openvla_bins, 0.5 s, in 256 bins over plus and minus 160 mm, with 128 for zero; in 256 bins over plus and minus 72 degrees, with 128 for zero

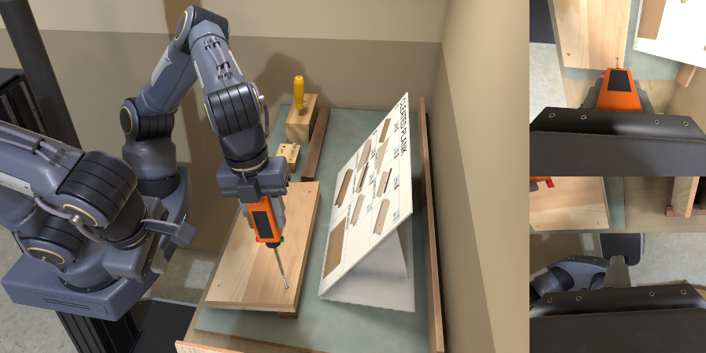R -165 138 714, 12 56 82, -20 82 -53, 0. L 4 77 805, 23 79 57, 95 -5 -31, 42. Base. Camera 798, -6 -79 -61

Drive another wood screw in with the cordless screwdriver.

128 128 128 128 128 128 3 129 131 131 128 128 128 74 128 128 128
